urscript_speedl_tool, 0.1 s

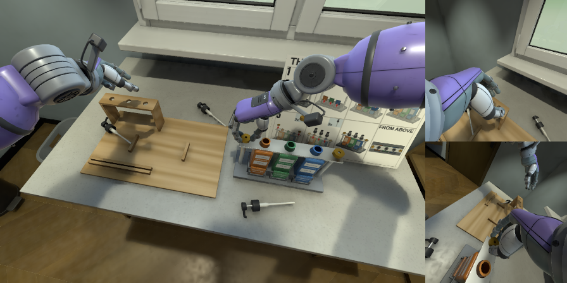R 89 417 316, 0 100 0, -98 0 18, 17, tips 15 30 124, 25 62 126, 6 61 125, -10 43 56. L -221 331 427, 46 78 42, 67 0 -74, 34, tips 15 -22 125, 24 -71 125, 7 -71 125, -10 -40 66. Base. Head 3 54. Camera 573, 0 81 58, 100 0 0

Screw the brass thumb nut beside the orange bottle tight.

speedl(in_tool([-0.004, -0.001, -0.008, 0.00, -0.06, 0.60]), a=5) # right
rq_move(249) # right
set_thumb([0.000, 0.000, 0.000]) # right
set_index([0.000, 0.000, 0.000]) # right
set_middle([0.000, 0.000, 0.000]) # right
set_ring([0.000, 0.000, 0.000]) # right
speedl(in_tool([0.000, 0.000, 0.000, 0.00, 0.00, 0.00]), a=5) # left
rq_move(164) # left
set_thumb([0.000, 0.000, 0.000]) # left
set_index([0.000, 0.000, 0.000]) # left
set_middle([0.000, 0.000, 0.000]) # left
set_ring([0.000, 0.000, 0.000]) # left
set_base([0.000, 0.000, 0.00])
set_head([0.00, 0.00])
